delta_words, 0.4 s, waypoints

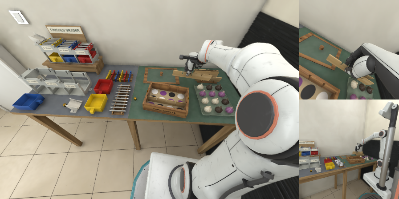R 264 468 626, 0 99 14, 17 -14 97, 0, tips 21 57 176, 34 76 178, 8 76 177, -14 60 80, -31 59 72. Base. Camera 614, 0 77 64, 100 0 0

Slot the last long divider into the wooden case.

R left 138 near 77 tipnear 1 cw 3 tipleft 2t503526489i497487495m499488494r500500500l501500500 B500500500
